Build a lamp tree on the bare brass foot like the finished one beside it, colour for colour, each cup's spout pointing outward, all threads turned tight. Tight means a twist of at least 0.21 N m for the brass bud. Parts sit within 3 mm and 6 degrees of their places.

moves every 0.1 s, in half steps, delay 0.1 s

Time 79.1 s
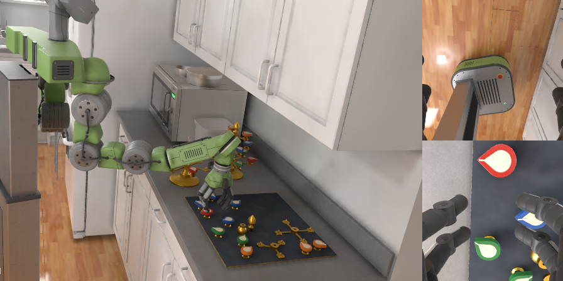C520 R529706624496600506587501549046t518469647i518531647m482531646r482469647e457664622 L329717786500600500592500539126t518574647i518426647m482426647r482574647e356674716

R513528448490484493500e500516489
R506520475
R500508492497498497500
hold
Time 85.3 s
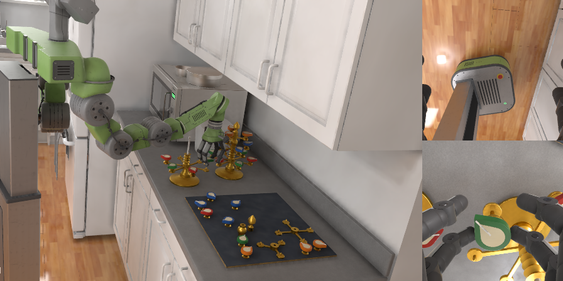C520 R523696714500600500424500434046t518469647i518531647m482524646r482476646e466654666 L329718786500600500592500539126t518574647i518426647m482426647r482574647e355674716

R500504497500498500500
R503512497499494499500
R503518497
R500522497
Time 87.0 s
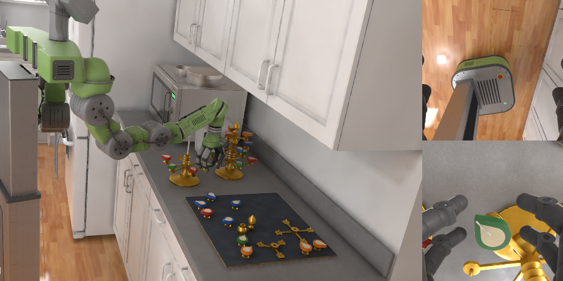C520 R524702714500600498427499432046t518469647i518531647m482536646r482463646e466658666 L329718786500600500592500539126t518574647i518426647m482426647r482574647e355674716

hold
hold
Rm500499500r500501500
Rr500501500
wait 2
R496478493500506500500m500498500r500502500
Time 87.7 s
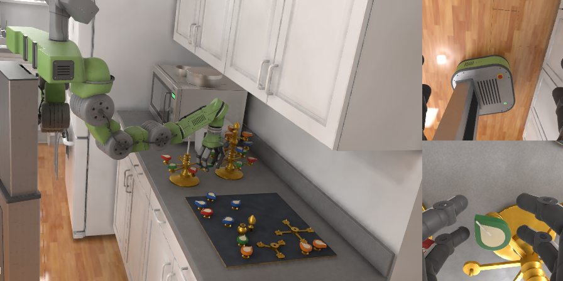C520 R524702714500600498427499432046t518469647i518531647m482533647r482467647e466658666 L329718786500600500592500539126t518574647i518426647m482426647r482574647e355674716

R492460483500518500500
R485458456500548500500m500498500
R480472428500578500500e472474452
R490484409499596501500
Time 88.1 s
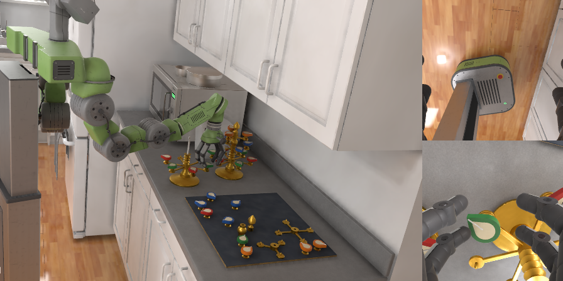C520 R522695708501600498413500451046t518469647i518531647m482532647r482468647e464654664 L329718786500600500592500539126t518574647i518426647m482426647r482574647e355674716

R507492401497602500500
R525506400496604501500
R538508404496602501500
R543512404494602503500e520492463
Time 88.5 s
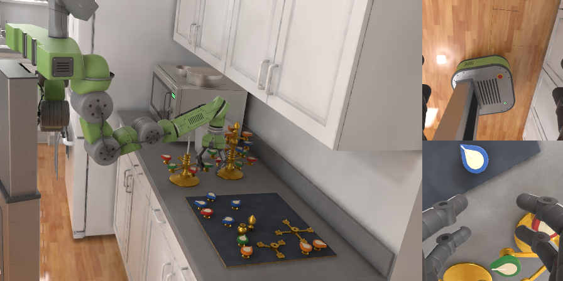C520 R524694688499600497402500522046t518469647i518531647m482531647r482469647e460651652 L329718786500600500592500539126t518574647i518426647m482426647r482574647e356673716

R543512404494602503500
R542512403494602503500e531502466
R542510403496602504500e536506465
R542512403497602506500e539502462
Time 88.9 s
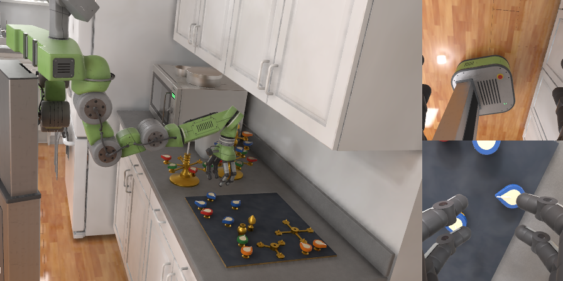C520 R534698666493600497451499587046t518469647i518531647m482531647r482469647e467650642 L329718786500600500592500539126t518574647i518426647m482426647r482574647e356674716

R541510404497602506500e539494459
R539512406497602506500e536496457
R535510407500602506500e533498454
R532508410501600504500
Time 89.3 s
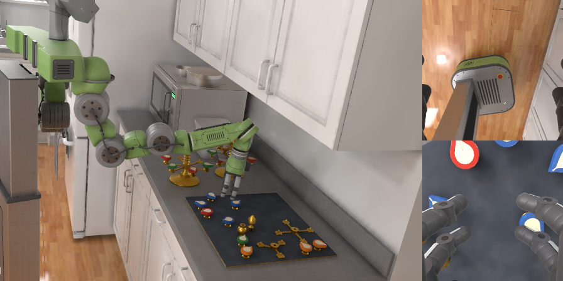C520 R542700649488599502513500599046t518469647i518531647m482531647r482469647e473649636 L329718786500600500592500539126t518574647i518426647m482426647r482574647e355674716

R529508410503600506500
R526508410503600506500
R524508410504600504500
R522508411506602503500
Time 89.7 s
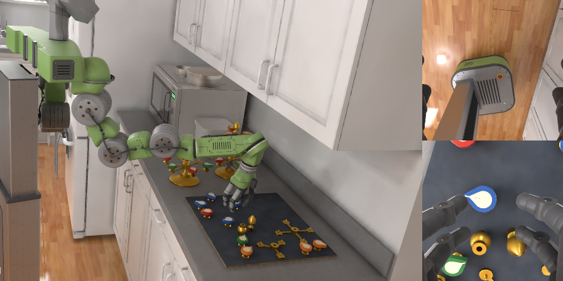C520 R549702628489598514581500558046t518469647i518531647m482531647r482469647e478645622 L329717786500600500592500539126t518574647i518426647m482426647r482574647e355674716

R522510411507602501500
R522512414508598500500
R521516418507594499500
R513524437506576497500
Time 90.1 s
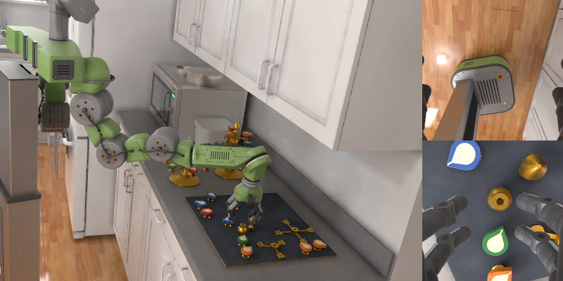C520 R554705611502597524600501490046t518469647i518531647m482531647r482469647e477645611 L329717785500600500592500539126t518574647i518426647m482426647r482574647e355674716

R508526456503552497500
R502518479501526499500
R500506494
hold
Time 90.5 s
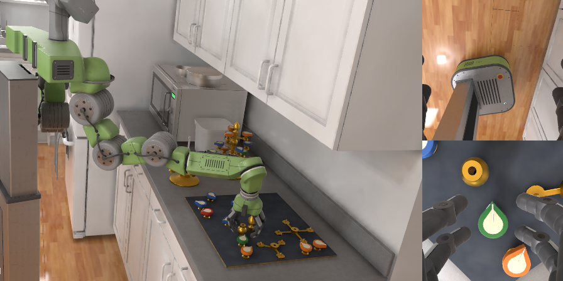C520 R555709605508597524594500466046t518469647i518531647m482531647r482469647e475647609 L329717785500600500592500539126t518574647i518426647m482426647r482574647e355674716

hold
hold
hold
R496496501
hold
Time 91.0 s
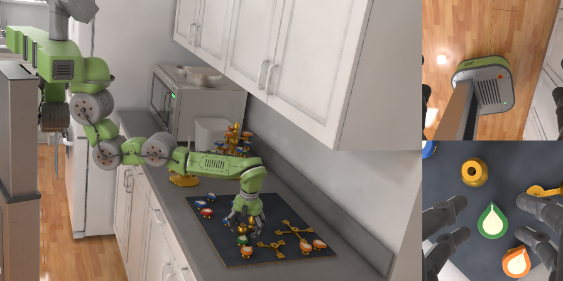C520 R555709605509597524594500466046t518469647i518531647m482531647r482469647e475647609 L329717786500600500592500539126t518574647i518426647m482426647r482574647e355674716

R497498503
hold
hold
hold
R497512500
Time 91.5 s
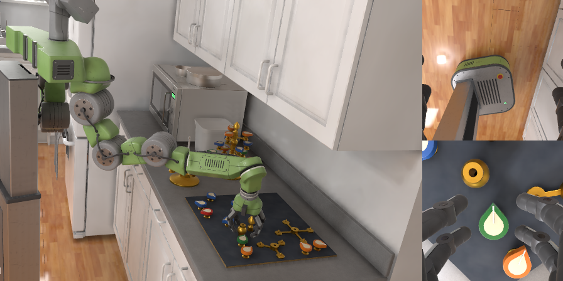C520 R555709605509597524594500466046t518469647i518531647m482531647r482469647e475647609 L329717786500600500592500539126t518574647i518426647m482426647r482574647e355674716

R497526500501498499500
R497532500
R499528499
R497518500
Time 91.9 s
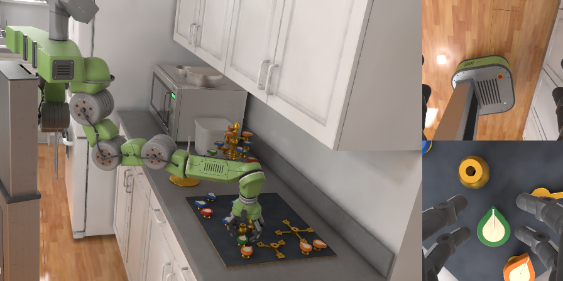C520 R555714605509596525594500467046t518469647i518531647m482531647r482469647e475649609 L329717786500600500592500539126t518574647i518426647m482426647r482574647e355674716

hold
Re503536500
Re503536500
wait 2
Rm500491500r500509500
Rm500488500r500513500
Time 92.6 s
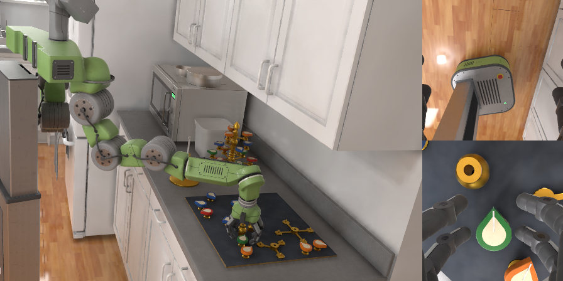C520 R555716605509596525594500467046t518469647i518531647m482531647r482469647e475651609 L329717786500600500592500539126t518574647i518426647m482426647r482574647e355674716

Rm500482495r500518495
Rm500482495r500518495
hold
Rr500517495
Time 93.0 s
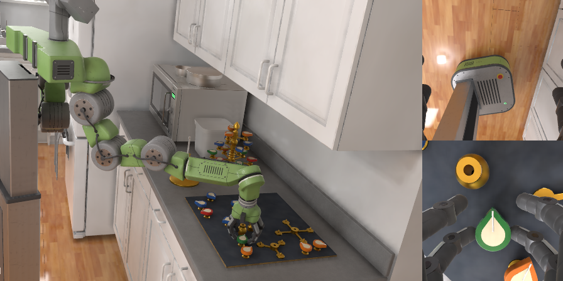C520 R555716605509596525594500467046t518469647i518531647m482524647r482476647e475651609 L329717786500600500592500539126t518574647i518426647m482426647r482574647e355674716

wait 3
R499474501e501496501
R499448507500504500500e499492504
R498430527500512500500
R495430552500520500500
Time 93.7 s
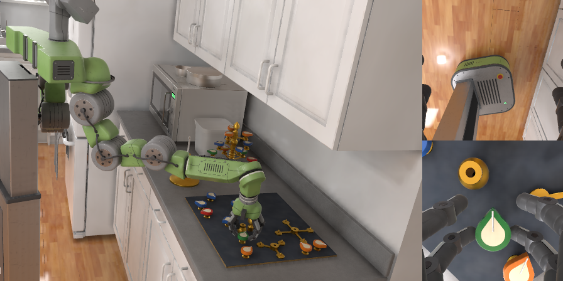C520 R555710606509597524594500465046t518469647i518531647m482524647r482476647e474649610 L329717785500600500592500539126t518574647i518426647m482426647r482574647e355674716

R489440583500526500500
R480456606501530501500
R472466617501528501500
R465472618501524501500
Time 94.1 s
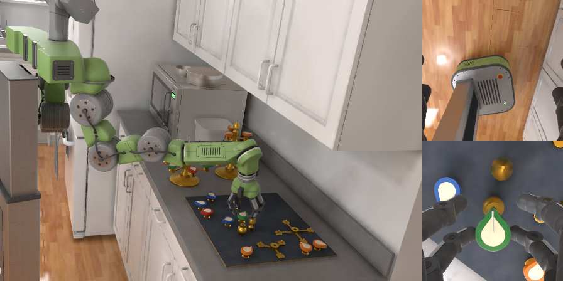C520 R553699624514596522585500448046t518469647i518531647m482524647r482476647e467646620 L329717786500600500592500539126t518574647i518426647m482426647r482574647e355674716

R462476616500520500500
R461476614500518500500
R461476614501514501500
R459476616501510501500
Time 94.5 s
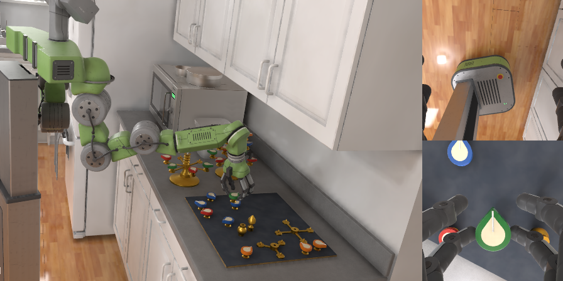C520 R546694649517597519577499436046t518469647i518531647m482524647r482476647e459646630 L329717786500600500592500539126t518574647i518426647m482426647r482574647e355674716

R459478616
R459476613
R459474613501494501500
R458472611501488501500
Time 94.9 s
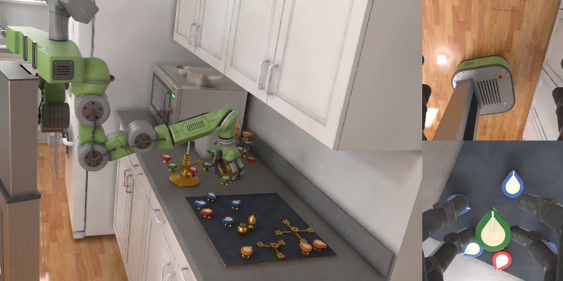C520 R538689673518597519575499434046t518469647i518531647m482524647r482476647e456648639 L329718786500600500592500539126t518574647i518426647m482426647r482574647e355674716

R458472611503484500500
R458472611503480500500
R455474611501478501500
R454478610500478500500
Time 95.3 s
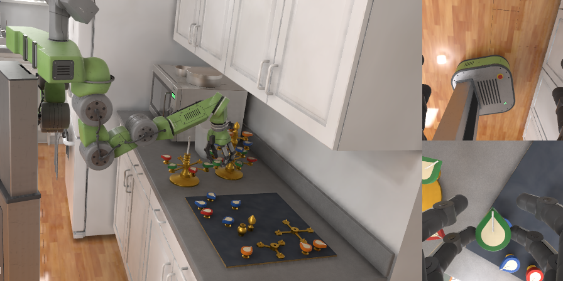C520 R529683697515597521582500443046t518469647i518531647m482524647r482476647e456644648 L329718786500600500592500539126t518574647i518426647m482426647r482574647e355674716

R452486611500476500500
R451490610503476500500
R447496608503474500500
R444500608503470500500
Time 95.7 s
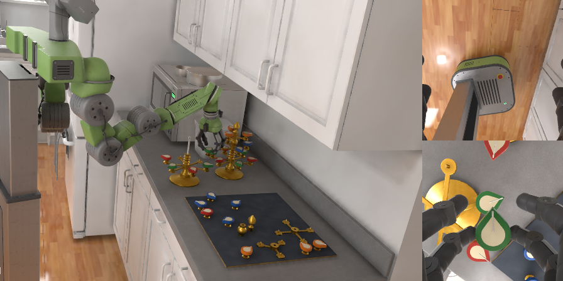C520 R521681718511597523590500456046t518469647i518531647m482524647r482476647e456641656 L329718786500600500592500539126t518574647i518426647m482426647r482574647e355674716

R438510603500464500500
R433516594501462499500
R426512573503466500500
R424506552503468500500
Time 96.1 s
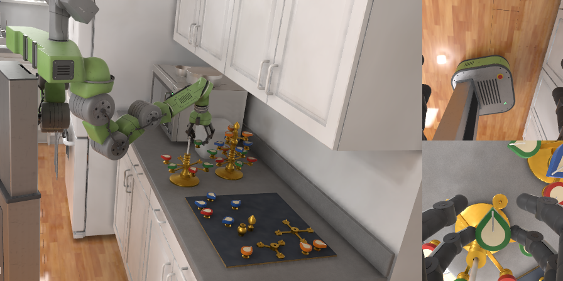C520 R506684742505597525598499482046t518469647i518531647m482524647r482476647e453639669 L329718786500600500592500539126t518574647i518426647m482426647r482574647e355674716

R429518519501448501500
R439540495501426501500
R458552485501436501500
R477548488500460500500
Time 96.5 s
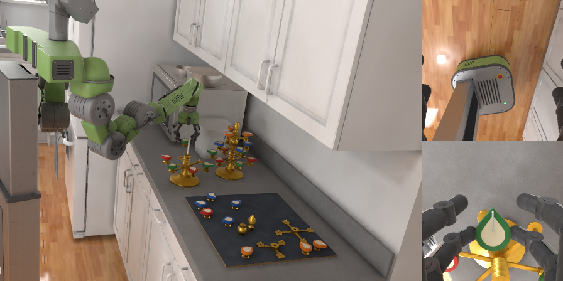C520 R493688747496597526599500516046t518469647i518531647m482524647r482476647e450642670 L329718786500600500592500539126t518574647i518426647m482426647r482574647e356674716

R492528494500482500500
R497510497
hold
R499498496
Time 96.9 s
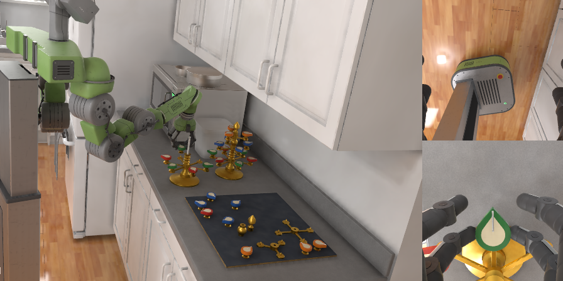C520 R490694746491597524594500535046t518469647i518531647m482524647r482476647e450646669 L329718786500600500592500539126t518574647i518426647m482426647r482574647e355674716

hold
R499506493504500501500
R500516492
R500522492504500501500
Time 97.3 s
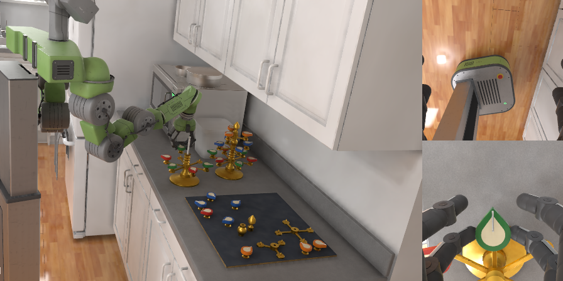C520 R489695745491596526594500534046t518469647i518531647m482524647r482476647e449648668 L329718786500600500592500539126t518574647i518426647m482426647r482574647e355674716

R500522494
R500518497
R499514499
R499506499
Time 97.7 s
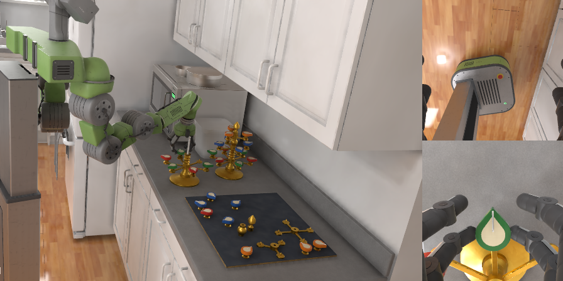C520 R490700745490596527594500534046t518469647i518531647m482524647r482476647e449650667 L329718786500600500592500539126t518574647i518426647m482426647r482574647e355674716

hold
hold
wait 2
R501500493
hold
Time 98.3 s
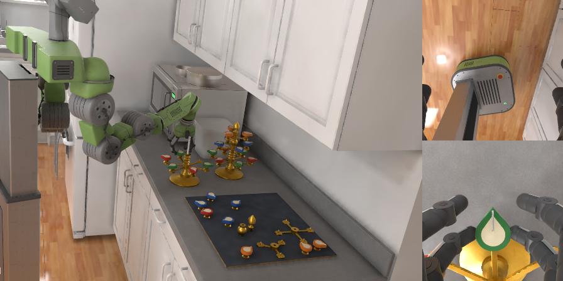C520 R490700745490596527594500534046t518469647i518531647m482524647r482476647e449650667 L329718786500600500592500539126t518574647i518426647m482426647r482574647e355674716

hold
Rm500497499r500503499
Rm500513500r500487500
hold
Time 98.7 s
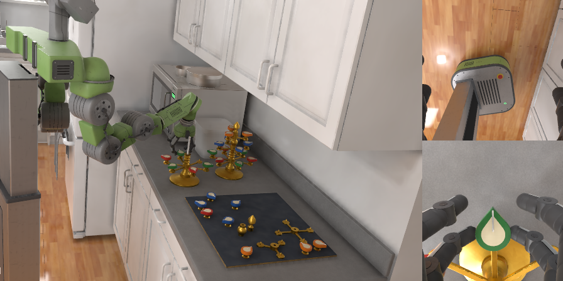C520 R490700745490596527594500534046t518469647i518531647m482525647r482475647e449650667 L329718786500600500592500539126t518574647i518426647m482426647r482574647e355674716

R500500497m500513499r500487499
Rm500504500r500496500
Rm500498500r500502500
Rm500496500
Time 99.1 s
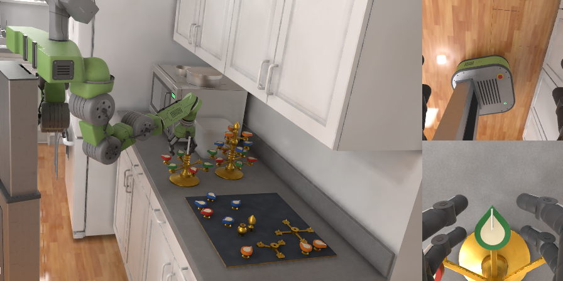C520 R490701745490596527594500534046t518469647i518531647m482537646r482463646e449650667 L329718786500600500592500539126t518574647i518426647m482426647r482574647e356674716

Rr500503500
Rm500498500r500502500
hold
hold
R501474493m500498500r500502500
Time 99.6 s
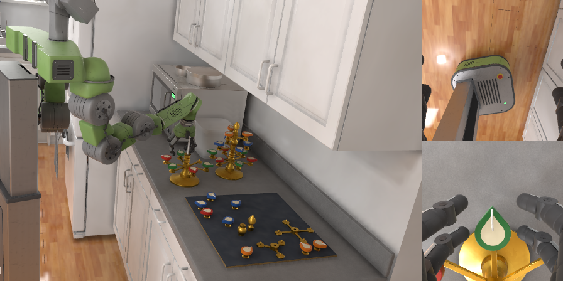C520 R490701745490596527594500534046t518469647i518531647m482533647r482467647e449650667 L329718786500600500592500539126t518574647i518426647m482426647r482574647e355674716

R504450484m500498500
R519436459500504500500
R532440427500508500500
R541454399500520500500
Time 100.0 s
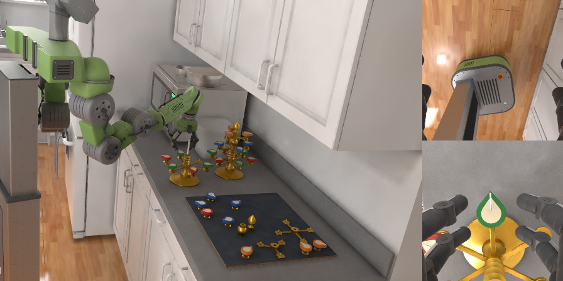C520 R492691740491596527595499533046t518469647i518531647m482532647r482468647e449647665 L329718786500600500592500539126t518574647i518426647m482426647r482574647e355674716

R542472383500532500500
R538494376501544501500
R534508374501552501500
R535520376501558501500
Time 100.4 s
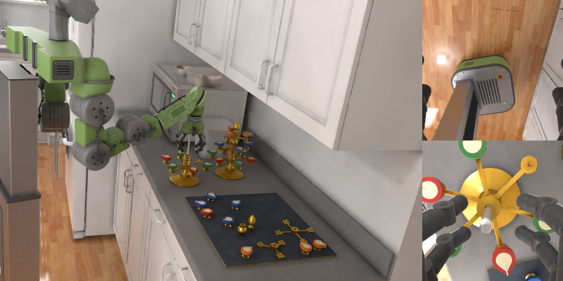C520 R502687713500595530600499503046t518469647i518531647m482531647r482468647e446654648 L329718786500600500592500539126t518574647i518426647m482426647r482574647e355674716

R541522379499564501500
R545526380496570501500
R547528382494574503500
R548528383491576506500
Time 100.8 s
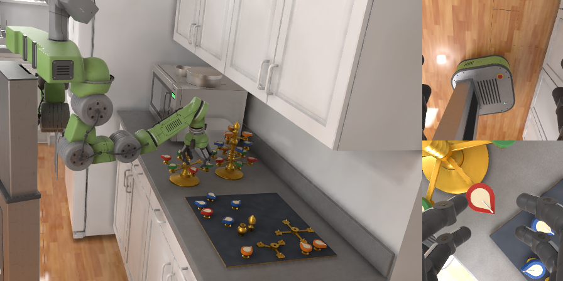C520 R510691691511595527593500462046t518469647i518531647m482531647r482468647e442662640 L329718786500600500592500539126t518574647i518426647m482426647r482574647e355674716

R549528385490578507500
R549526385487572510500
R548526383487566513500
R549524382489564514500
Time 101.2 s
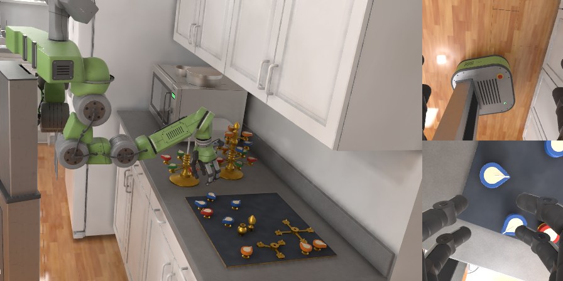C520 R521697664515598511557501418046t518469647i518531647m482531647r482468647e444663634 L329718786500600500592500539126t518574647i518426647m482426647r482574647e355674716

R545526386490566515500
R532530407493576518500
R518536432494582520500
R508544459496566516500
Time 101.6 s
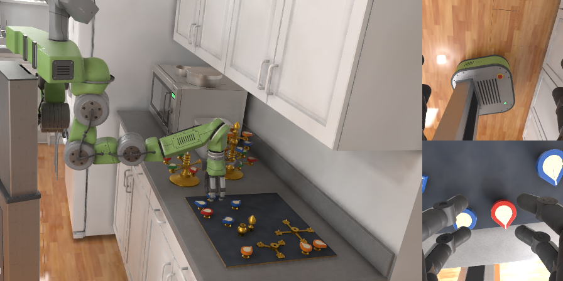C520 R528703646506600502515501401046t518469647i518531647m482531647r482468647e450659631 L329717786500600500592500539126t518574647i518426647m482426647r482574647e355674716

R500546480498542510500
R499530493500520503500
R497510497500506500500
hold
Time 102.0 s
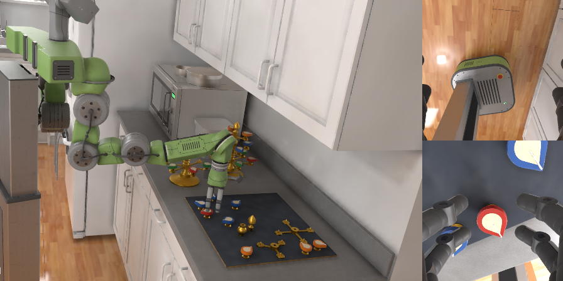C520 R529710642500600500488500401046t518469647i518531647m482531647r482468647e453659630 L329717786500600500592500539126t518574647i518426647m482426647r482574647e355674716

Re510534502
R500498500500500500500
hold
R500506500
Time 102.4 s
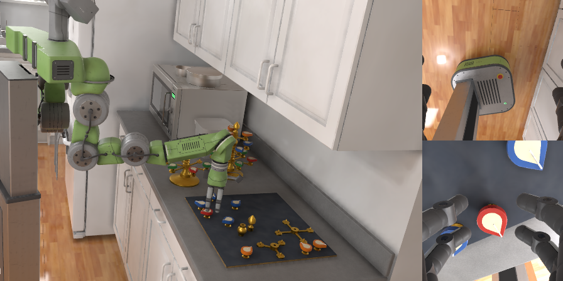C520 R528710643500600500488500401046t518469647i518531647m482531647r482468647e453659630 L329718786500600500592500539126t518574647i518426647m482426647r482574647e355674716

R500520500
R499530501
R499532501
R499524499
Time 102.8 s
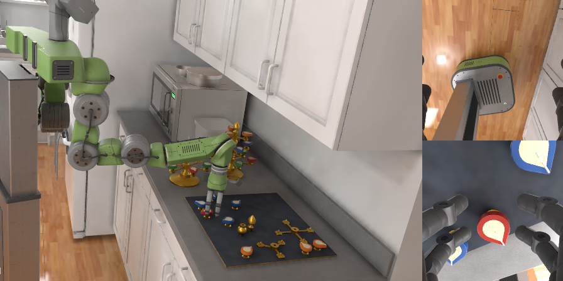C520 R529716643500600500488500401046t518469647i518531647m482531647r482468647e453661630 L329718786500600500592500539126t518574647i518426647m482426647r482574647e355674716

R499512499
hold
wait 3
R497498500
hold
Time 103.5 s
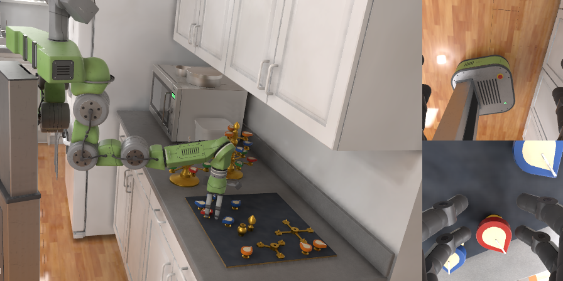C520 R529717643500600500488500401046t518469647i518531647m482531647r482468647e453662630 L329718786500600500592500539126t518574647i518426647m482426647r482574647e355674716

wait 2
Rm500490501r500510501
Rm500482496r500518496
Rm500482495r500518495
Rm500482494r500518494
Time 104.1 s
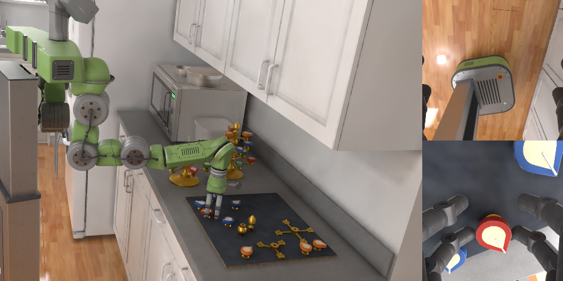C520 R528717643500600500488500401046t518469647i518531647m482525647r482475647e453662630 L329718786500600500592500539126t518574647i518426647m482426647r482574647e355674716

hold
Rm500483494r500517494
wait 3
R499476504500494500500
R498456513500484500500
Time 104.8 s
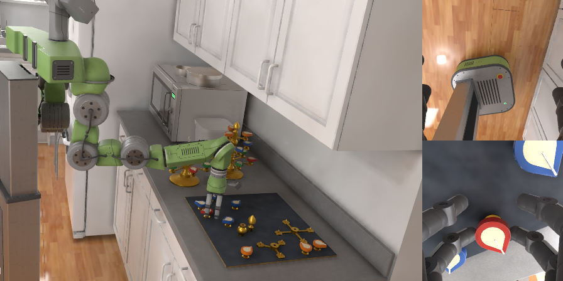C520 R528716643500600500489500401046t518469647i518531647m482524646r482476646e453661630 L329718786500600500592500539126t518574647i518426647m482426647r482574647e355674716

R495446538500456500500
R488450562500426500500
R482454582500408500500
R476462587501402501500
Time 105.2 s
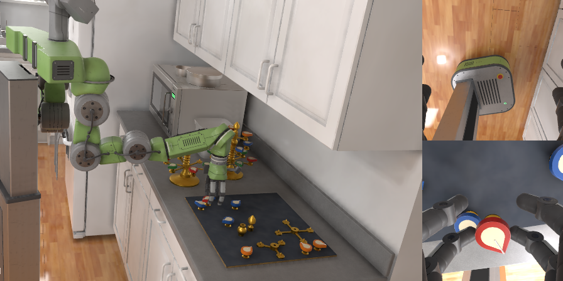C520 R527706655500600499535499406046t518469647i518531647m482524646r482476646e454657635 L329717786500600500592500539126t518574647i518426647m482426647r482574647e355674716

R474464590501402501500
R472466589501402501500
R471466590501400501500
R471470587501400501500
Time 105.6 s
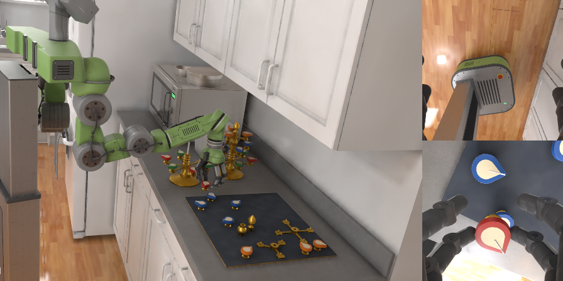C520 R521698674500600500588500453046t518469647i518531647m482524646r482476646e454654642 L329718786500600500592500539126t518574647i518426647m482426647r482574647e355674716

R471472587501402501500
R474472587500402500500
R474474585500402500500
R474476582501402501500
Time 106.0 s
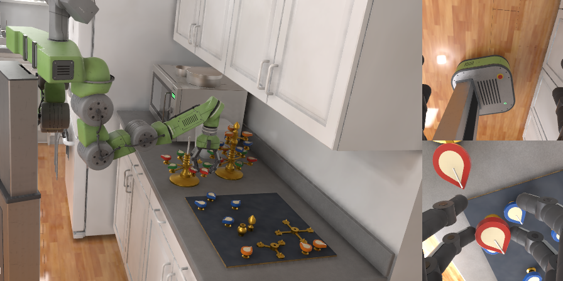C520 R516693693500600499598500522046t518469647i518531647m482524646r482476646e455652651 L329718786500600500592500539126t518574647i518426647m482426647r482574647e355674716

R477480579501402501500
R478484578503402500500e507484544
R481490575503402500500e505486542
R484496572503402500500
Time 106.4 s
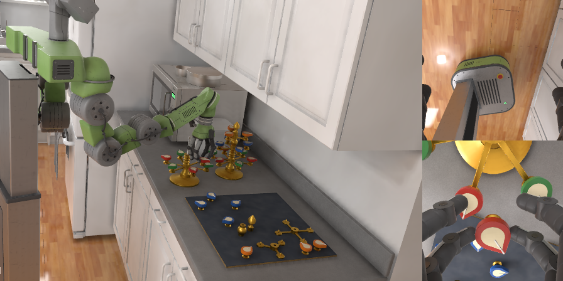C520 R512690710500600499559501581046t518469647i518531647m482524646r482476646e457649661 L329718786500600500592500539126t518574647i518426647m482426647r482574647e356674716

R488504571500400500500e511498548
R491506573501402499500
R492512578501406499500
R493514579503414500500
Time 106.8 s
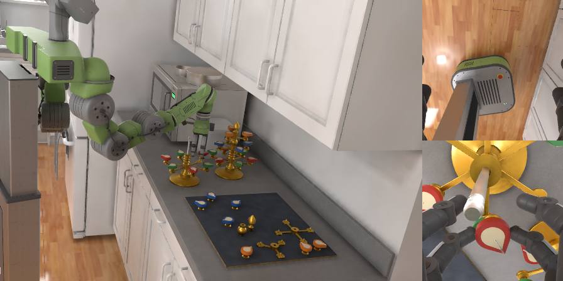C520 R510691724500600499501501600046t518469647i518531647m482524646r482476646e459649668 L329718786500600500592500539126t518574647i518426647m482426647r482574647e355674716

R494518562501436499500e508498543
R492520541501462499500
R494514517501482499500
R497504503
